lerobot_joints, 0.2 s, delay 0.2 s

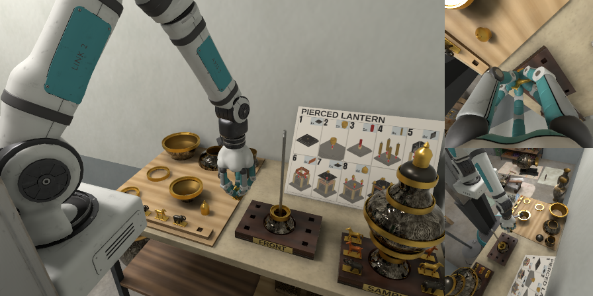R joints 23 29 120 -3 31 77, 467 -184 116, -1 -3 -100, -13 -99 3, 10, tips 0 -13 145, 13 -6 146, 7 12 146, -7 10 145, -11 -4 145. Torso joints 760. Base. Camera -187 -435 641, 80 36 -48, 38 -92 -5
{"j1.pos": 23.4, "j2.pos": 29.3, "j3.pos": 120.1, "j4.pos": -3.2, "j5.pos": 30.8, "j6.pos": 77.1, "grip.pos": 6, "thumb_x.pos": 0.0, "thumb_y.pos": -12.9, "thumb_z.pos": 145.3, "index_x.pos": 13.3, "index_y.pos": -6.1, "index_z.pos": 145.9, "middle_x.pos": 7.2, "middle_y.pos": 12.2, "middle_z.pos": 145.8, "ring_x.pos": -7.3, "ring_y.pos": 9.8, "ring_z.pos": 144.7, "little_x.pos": -11.5, "little_y.pos": -3.8, "little_z.pos": 145.0, "t1.pos": 759.8, "forward.pos": 0.0, "left.pos": 0.0, "turn_left.pos": 0.0}

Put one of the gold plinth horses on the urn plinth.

{"j1.pos": 24.2, "j2.pos": 31.4, "j3.pos": 113.9, "j4.pos": -3.6, "j5.pos": 35.0, "j6.pos": 109.0, "grip.pos": 4, "thumb_x.pos": 0.0, "thumb_y.pos": -12.5, "thumb_z.pos": 144.5, "index_x.pos": 10.3, "index_y.pos": -3.3, "index_z.pos": 143.8, "middle_x.pos": 6.8, "middle_y.pos": 8.9, "middle_z.pos": 143.8, "ring_x.pos": -6.4, "ring_y.pos": 8.9, "ring_z.pos": 143.9, "little_x.pos": -9.5, "little_y.pos": -2.9, "little_z.pos": 143.7, "t1.pos": 759.8, "forward.pos": -0.1, "left.pos": 0.2, "turn_left.pos": 0.0}
